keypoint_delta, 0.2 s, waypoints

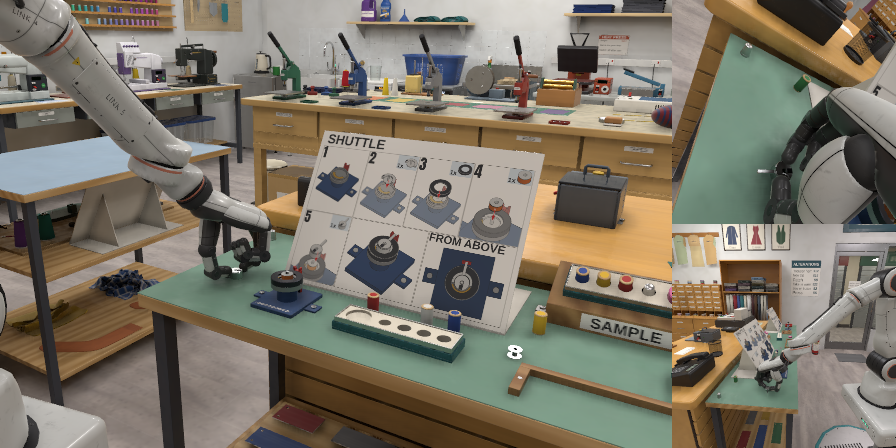R -180 444 1045, 4 100 3, 77 -5 63, 6, tips 24 45 154, 25 84 156, 9 61 102, -14 57 91, -30 56 82. Camera 447, 1 31 95, 100 -2 0

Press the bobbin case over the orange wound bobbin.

R500492500505499504495500496t502513495i502489495m500500495r500500496l501501496
